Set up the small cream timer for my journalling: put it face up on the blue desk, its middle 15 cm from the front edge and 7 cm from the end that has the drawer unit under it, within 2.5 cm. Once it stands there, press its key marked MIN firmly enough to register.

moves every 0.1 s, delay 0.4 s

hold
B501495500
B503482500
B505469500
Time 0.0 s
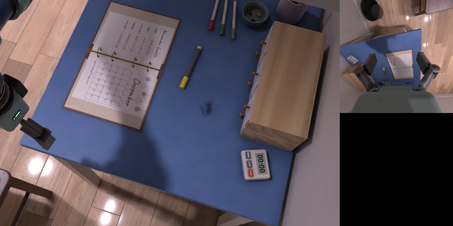C569 R439655298502600494411505545096e437624373

B506464500
B505471500
B503487500
hold
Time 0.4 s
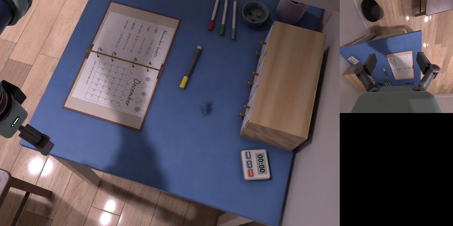C569 R438655288502600493411505545096e436624366

hold
hold
hold
hold
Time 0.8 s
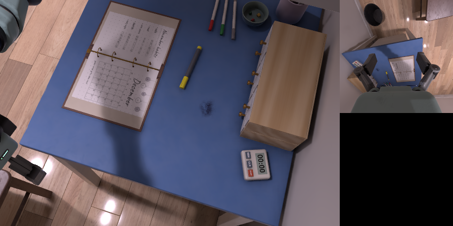C569 R437655283502600494411505545096e435624358

R511500501500509497494
R523500503499520493500
R535500504500530490500
R541501505502537487500
R546501505504540485500
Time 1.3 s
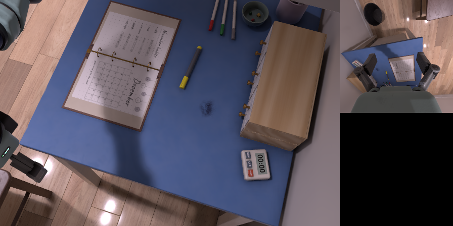C569 R439655283503600493414506550095e436624359

R546500506506541484500
R545499506508541484500
R546500506511541483500
R545500505513539483500
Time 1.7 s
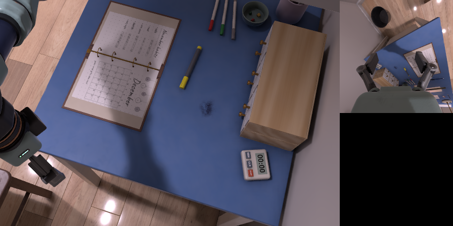C569 R454656285515599491445516582090e439626362

R545500505515540484500
R545500506518539484500
R543500506519537484500
R543499505521538484500
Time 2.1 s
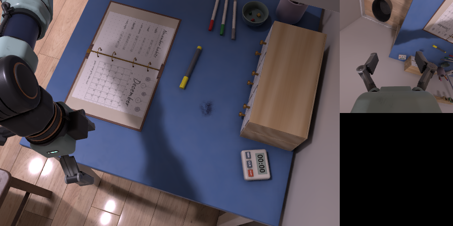C569 R473656288531594490506508599090e443627364

R542500505523536485500
R541499505525535486500
R541499505527535486500
R541499505528534487500
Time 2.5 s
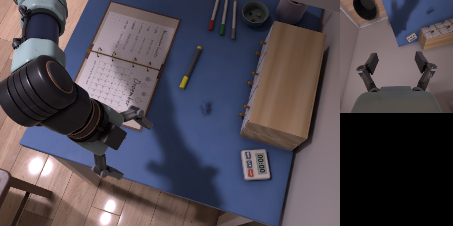C569 R495656291548587493564471571090e447627366

R541500505529532487500
R540500505530531488500
R538499505531530489500
R539499505533529490500
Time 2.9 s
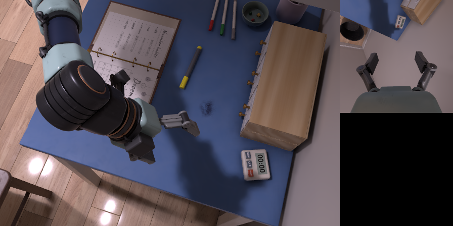C569 R511656293560580496578442522090e451626365

R538499505534528491500
R538499504535528492500
R537499504535526492500
R535499504534524493500
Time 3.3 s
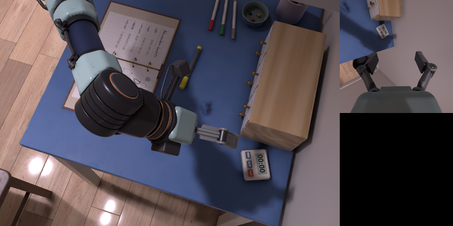C569 R528655295572570501563436457090e456624363

R532499504532521494500
R523500503524516496500
R515500502517511497500
R509500501509506498500
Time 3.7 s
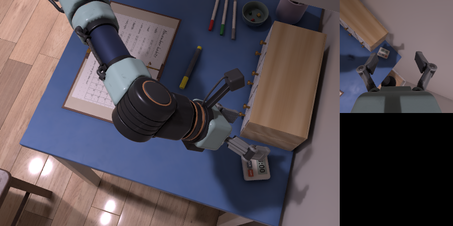C569 R545655298580560505530468410090e462620361

hold
hold
R499500500500500500500
hold
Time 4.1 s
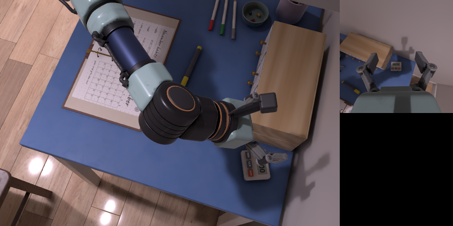C569 R554655299584554507508500400090e465618360

hold
R500502499
R500507500e500506499
R500511500e500513500
R500516501e500518500
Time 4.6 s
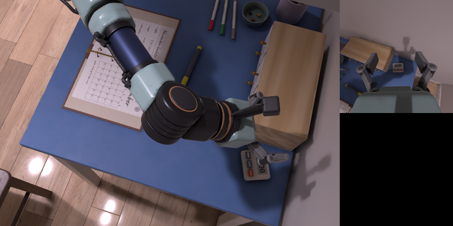C569 R554655299584553507508500400090e465618360

R501519500e500519500
R500524500e500520499
R500524500e500520499
R500523500e500520500
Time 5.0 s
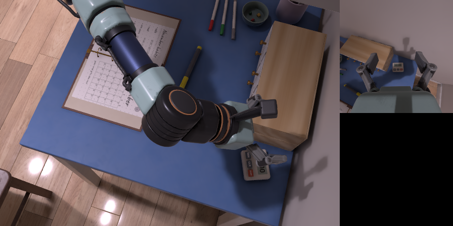C569 R554660299584553507508500400090e465623360

R500521500e500520500
R500521500e500521500
R500520500e500521500
R500519500e500521500
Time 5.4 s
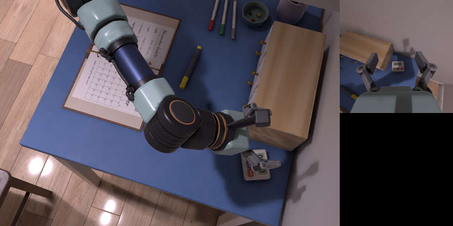C569 R555670299584553507508500400090e465631360

R500521500e500521500
R500522500e500521500
R500520500e500521500
R500520500e500520500
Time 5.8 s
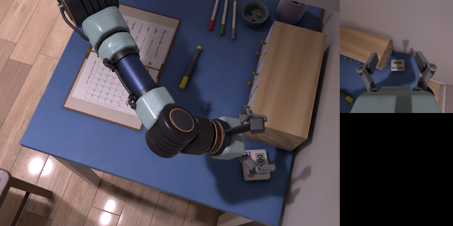C569 R555680299584553507508500400090e465641360

R500521500e500520500
R500519500e500520500
R500519500e500520500
R500521500e500521500
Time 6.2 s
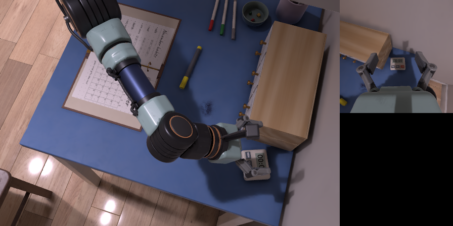C569 R555689299584553507508500400090e465650360

R500521500e500521500
R500520500e500521500
R500521500e500521500
R500521500e500521500
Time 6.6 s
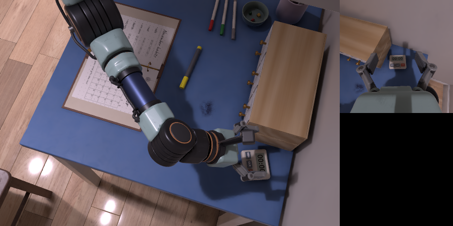C569 R555697299584553507508500400090e465659360

R500520500e500521500
R500521500e500521500
R499520500e500520500
R500518500e500520500
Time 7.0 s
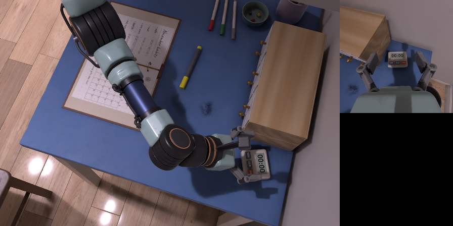C569 R555707299584553507508500400090e465668360

R500514500e500520500
R500509500e500515500
hold
hold
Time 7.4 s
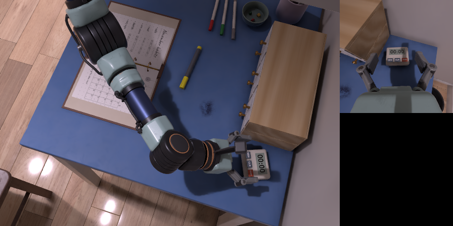C569 R554715299584553507508500400090e465677360

hold
hold
R500501500
R501501500
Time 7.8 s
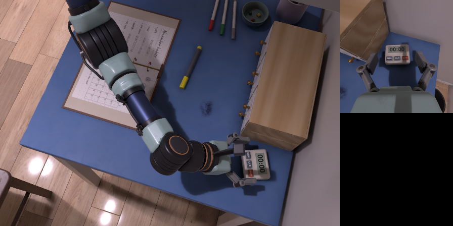C569 R554717299584553507508500400090e465681360

R506505500
R512510500
R513515500
R510518500
R505518500
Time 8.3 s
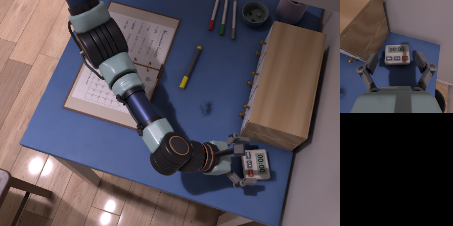C569 R556719299584553507508500400090e466680359

R502513499
R500508499
hold
hold
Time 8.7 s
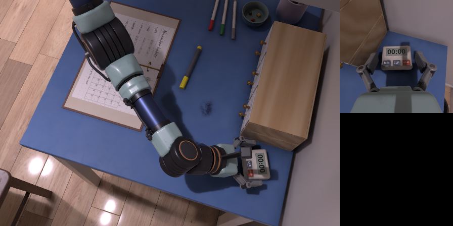C569 R560725299584553507508500400090e469676356

R500501500500501500460
R500500500500501500460
R500500501500500500460
R500500500500500500460
R500500500500500500490
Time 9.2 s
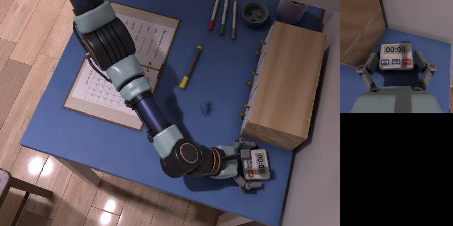C569 R560727299584553507508500400090e470675356

R500501500500500500490
R500500500500500500490
R500494500
R500486500
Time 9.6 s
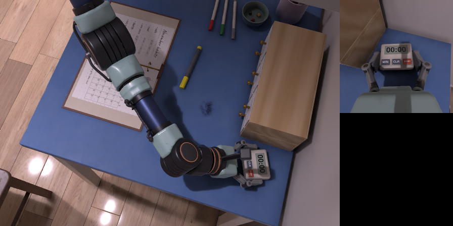C569 R560727299584553506507500400077e470676356

R499479500
R497476501
R497482501
hold
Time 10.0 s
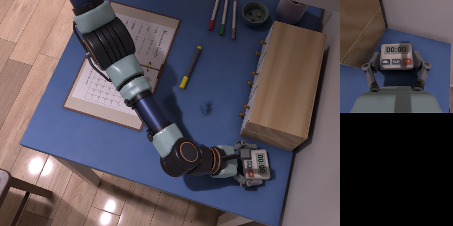C569 R560725299584553506507500400077e469677357

hold
hold
hold
R490498502500501500500
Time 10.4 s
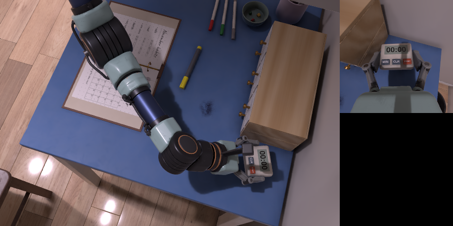C569 R559717299584554506507500400077e468679359

R479496504500504500500
R466495506500506500500
R459494508500508499500
R452495509500509499500
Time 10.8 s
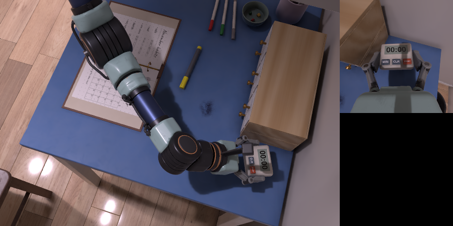C569 R558717299584553505506500400077e466680360

R450498510500509500500
R450499509500509500500
R449500509501510499500
R449501510501510499500
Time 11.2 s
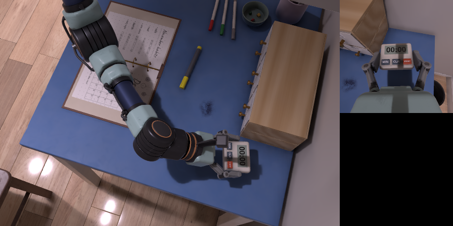C569 R540715302584553495494500400077e454691372

R449501510500510500500
R448501509500510500500
R447501509500510500500
R448500509500510500500
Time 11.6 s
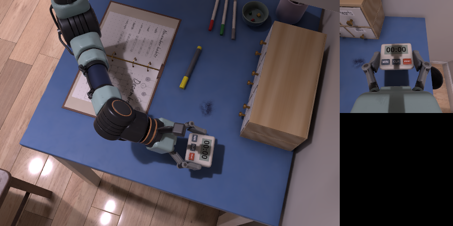C569 R517714306583553483480500402077e443698387

R449500510500510500500
R449501510500510500500
R447501509500510501500
R448501509500510501500
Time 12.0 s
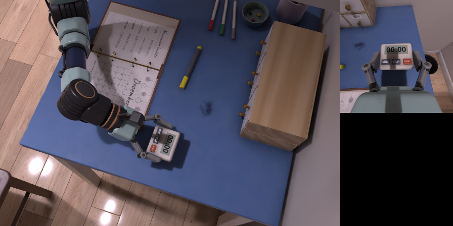C569 R492714311579553469463500407077e436701401

R448500509500510500500
R448501509501510500500
R449503508501510500500
R453511508500510501500
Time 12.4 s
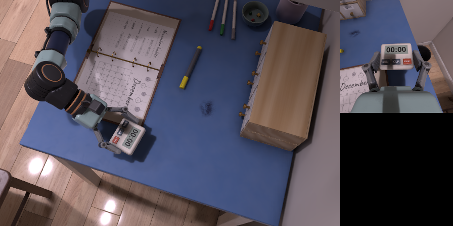C569 R472714314574553459452500413077e435701413

R463520506500509501500
R477525504500506501500
R489525501
R497520500
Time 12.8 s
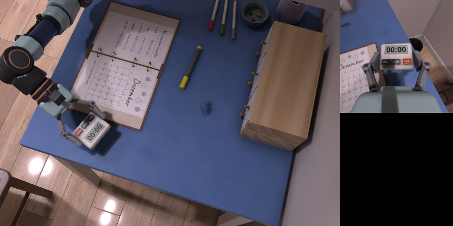C569 R450716318567553448439500421077e439700418

R499512500
hold
hold
R500501500500501500500
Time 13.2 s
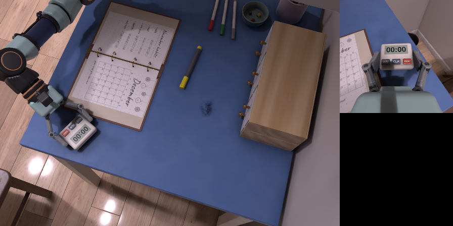C569 R443726319564553445435500424077e441700419

hold
R500501500500500500500
hold
R500500500
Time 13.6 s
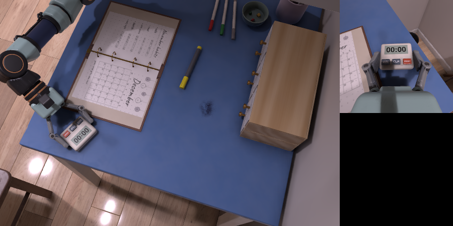C569 R443727319564553445435500424077e441700420

hold
hold
hold
R500500500500500500513
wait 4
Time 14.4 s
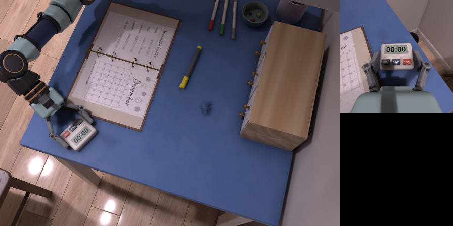C569 R443727319564553445435500424080e441700420

R500493500
R500485500
R499479499499500503500
R497478497499500506500
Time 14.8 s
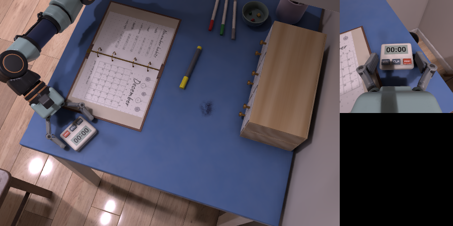C569 R443727319564553445435500424090e441700420

R493485494499500509500
R488494490499500510500
R488499490500500508500
R491501493500500505500
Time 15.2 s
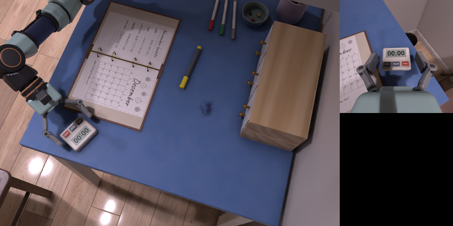C569 R443719319561556444435497424090e440700419

R495501497
hold
hold
hold
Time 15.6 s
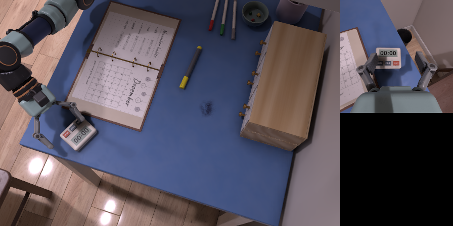C569 R438718315555562444436488424090e438701415

R500505500500501501500
R500510501
R501509501
R500505500
R500503500
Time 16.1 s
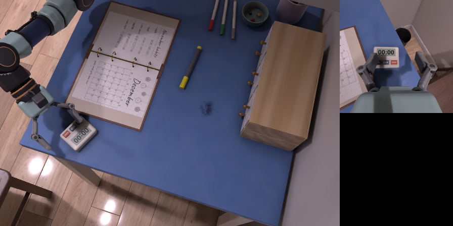C569 R438718315554562444435488425090e438701415

R500505500
hold
hold
hold
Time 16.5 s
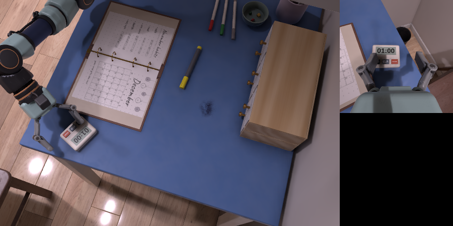C569 R438721315554563443435488425091e439701416

R500493500
R500481500
R498471502499500500500
R495465505500500500500
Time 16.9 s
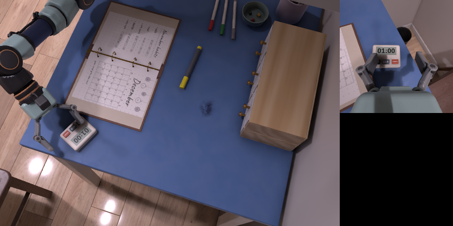C569 R438722315554562444435489425091e438701416

R491465510
R489468512
R489473512
R491480509
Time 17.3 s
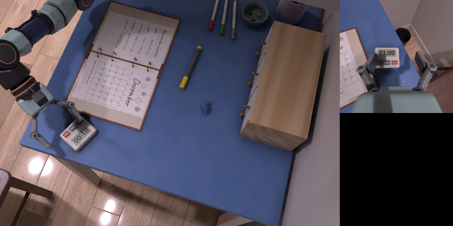C569 R437712316554562443435488425090e438701414

R495490505
R499497501
hold
hold
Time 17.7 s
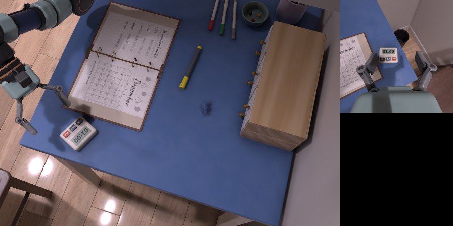C569 R433699321553563443435488425090e436701410

hold
hold
hold
hold
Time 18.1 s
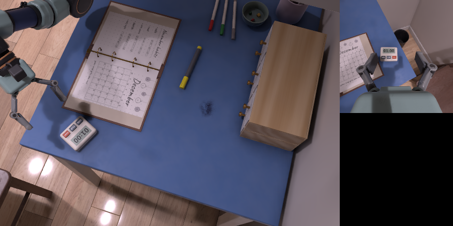C569 R432698322553563443435488425090e436701410

hold
hold
hold
hold
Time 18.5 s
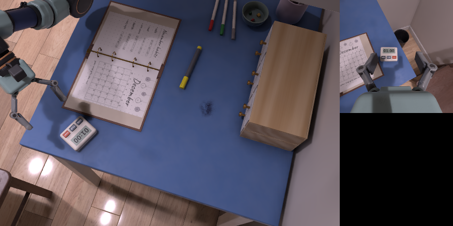C569 R432698322554563443435488425090e436701410

hold
hold
hold
hold
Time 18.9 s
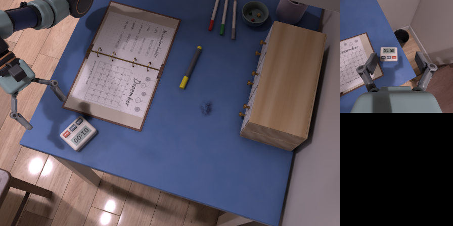C569 R432698322554563443435488425090e436701410

done
